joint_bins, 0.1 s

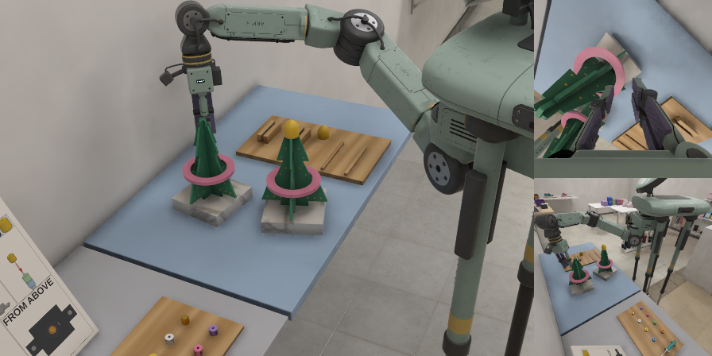R joints 18 114 -87 72 -56 100 2, 728 239 157, -17 11 -98, 82 -54 -20, 29. Torso joints 608. Base. Camera -349 993 911, 63 -54 -57, -68 -73 -6

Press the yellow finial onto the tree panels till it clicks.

141 128 132 139 127 125 126 61 128 128 128 128
